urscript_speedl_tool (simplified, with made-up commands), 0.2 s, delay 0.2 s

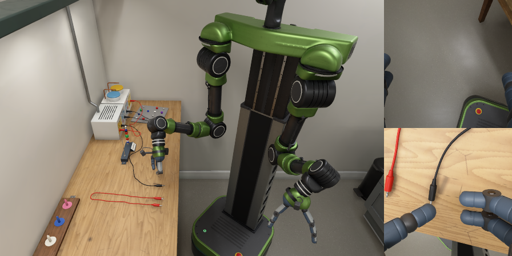R -148 892 885, -11 99 -12, -32 8 94, 24, tips 0 -21 129, 12 20 131, -12 20 131. L 377 808 525, -11 85 -52, -88 16 44, 126, tips 0 75 145, 12 -74 147, -12 -74 147. Base. Camera 961, 2 58 82, 100 -3 0

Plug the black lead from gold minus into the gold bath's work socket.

right: speedl(in_tool([-0.004, -0.020, 0.012, -0.10, -0.19, 0.18]), a=5)
right: rq_move(206)
right: set_thumb([0.000, 0.000, 0.000])
right: set_index([0.000, 0.000, 0.000])
right: set_middle([0.000, 0.000, 0.000])
left: speedl(in_tool([0.001, 0.001, 0.001, 0.00, 0.00, 0.00]), a=5)
left: rq_move(0)
left: set_thumb([0.000, 0.000, 0.000])
left: set_index([0.000, 0.000, 0.000])
left: set_middle([0.000, 0.000, 0.000])
set_base([0.000, 0.000, 0.00])
